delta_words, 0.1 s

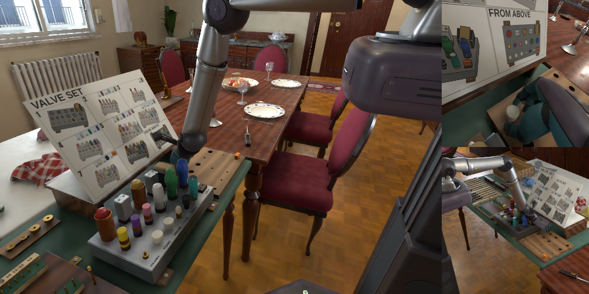R -171 523 752, -34 94 -4, -12 0 99, 20, tips 15 22 124, 15 72 125, 6 43 74, -10 40 66, -22 39 59. Base. Camera 558, 1 49 87, 100 -2 0

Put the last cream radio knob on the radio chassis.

R right 0 close 5t500504500i500495500m500500500r500500499l501500500 B500500500
